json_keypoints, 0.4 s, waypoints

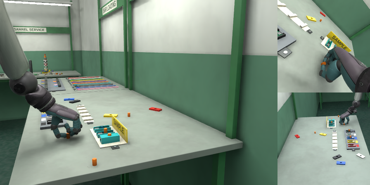R 479 62 2, 4 2 -100, 86 50 4, 2, tips 17 33 107, 18 57 108, 6 44 74, -10 40 66, -21 39 59. Base. Camera 759 -671 302, -5 98 -19, 100 5 -1
{"arm": {"points": [473.9, 59.4, 121.5, 469.0, 56.0, 1.2, 488.1, 67.1, 2.1], "thumb": [17.3, 33.2, 106.8], "index": [18.4, 57.1, 108.3], "middle": [6.5, 43.6, 73.8], "ring": [-9.7, 40.3, 65.8], "little": [-20.9, 39.2, 59.2]}, "base": [0.0, 0.0, 0.000]}

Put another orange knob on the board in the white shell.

{"arm": {"points": [447.3, 99.0, 169.1, 443.0, 96.6, 48.8, 460.5, 106.1, 49.6], "thumb": [19.5, 49.0, 97.3], "index": [21.5, 42.7, 97.8], "middle": [6.5, 43.6, 69.6], "ring": [-9.7, 40.3, 61.7], "little": [-21.0, 39.2, 56.2]}, "base": [0.0, 0.1, 0.000]}
